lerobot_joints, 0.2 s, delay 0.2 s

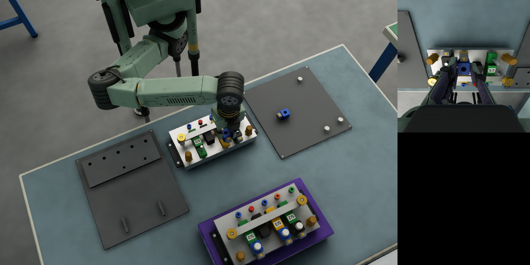R joints 56 110 -68 109 -64 103 -121, 642 21 119, 0 0 -100, 0 -100 0, 25. Torso joints 573. Base. Camera 1079 -246 1149, -41 17 -90, 41 91 -2
{"j1.pos": 56.4, "j2.pos": 109.6, "j3.pos": -67.9, "j4.pos": 108.9, "j5.pos": -63.6, "j6.pos": 103.2, "j7.pos": -120.7, "grip.pos": 21, "t1.pos": 573.0, "forward.pos": 0.0, "left.pos": 0.0, "turn_left.pos": 0.0}

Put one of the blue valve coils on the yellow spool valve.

{"j1.pos": 56.5, "j2.pos": 109.3, "j3.pos": -68.1, "j4.pos": 109.3, "j5.pos": -63.9, "j6.pos": 103.0, "j7.pos": -120.6, "grip.pos": 0, "t1.pos": 573.0, "forward.pos": -0.1, "left.pos": 0.0, "turn_left.pos": 0.0}
